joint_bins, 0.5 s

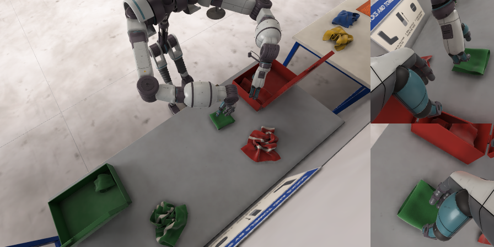R joints 99 29 -90 84 84 -77 -27, 732 -71 918, -7 -48 -87, 12 86 -49, 51, tips 22 22 153, 30 94 154, 6 94 154. L joints 89 48 -69 98 80 -60 -5, 764 147 1016, 0 0 -100, -63 77 0, 55, tips 21 -20 153, 30 -95 154, 6 -96 155. Torso joints 499. Base. Camera 1087 -549 1988, -38 20 -90, 59 80 -7

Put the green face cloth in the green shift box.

111 155 148 142 143 160 107 110 128 128 128 128 128 128 128 128 128 128 128 128 128 128 128 127 119 128 128 128 128 128 128 128 128 128 128 128 128 128
